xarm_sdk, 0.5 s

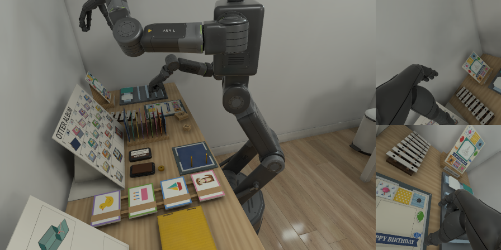R 400 -198 854, -1 -7 -100, 100 2 -1, 52, tips 15 1 126, 15 93 127, 6 43 70, -10 40 62, -21 40 56. L 562 -6 1267, 1 -5 -100, -100 6 -2, 96, tips 15 12 123, 21 -106 124, 4 -106 125, -13 -107 122, -28 -104 102. Base. Camera 56 984 1419, 12 -83 -54, -99 -12 -5
right.set_servo_cartesian([400.2, -197.7, 853.9, -179.6, 3.9, 91.3])
right.set_gripper_position(458)
right.move_thumb(15.0, 1.3, 126.1)
right.move_index(15.0, 92.6, 127.1)
right.move_middle(6.4, 43.4, 69.9)
right.move_ring(-9.6, 40.2, 62.3)
right.move_little(-21.1, 39.8, 56.3)
left.set_servo_cartesian([562.1, -5.9, 1266.7, -179.1, -3.0, -93.3])
left.set_gripper_position(850)
left.move_thumb(15.1, 12.0, 123.1)
left.move_index(21.1, -105.7, 124.2)
left.move_middle(4.0, -106.3, 125.3)
left.move_ring(-12.5, -106.9, 121.6)
left.move_little(-28.1, -104.4, 102.2)
base.move(0.0, 0.0, 0.0)

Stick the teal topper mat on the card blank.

right.set_servo_cartesian([515.2, -265.1, 853.1, -179.9, 8.2, 101.8])
right.set_gripper_position(500)
right.move_thumb(15.0, -3.7, 124.7)
right.move_index(15.0, 97.4, 125.2)
right.move_middle(6.4, 43.5, 74.0)
right.move_ring(-9.6, 40.3, 66.1)
right.move_little(-21.3, 39.0, 59.4)
left.set_servo_cartesian([562.1, -5.8, 1266.8, -179.1, -3.0, -93.3])
